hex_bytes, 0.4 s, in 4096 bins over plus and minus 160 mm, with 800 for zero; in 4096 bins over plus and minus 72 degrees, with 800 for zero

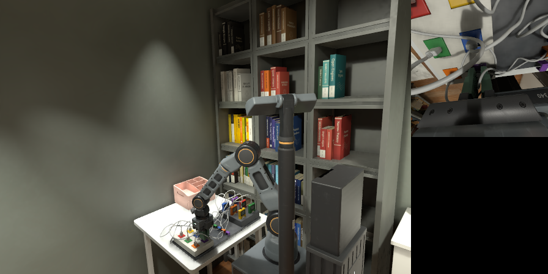R -50 693 1055, 2 100 -1, 75 -1 66, 10. Base. Camera 762, -1 18 98, 100 6 0

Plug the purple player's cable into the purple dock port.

7F57FD85E800800800FD3800800800
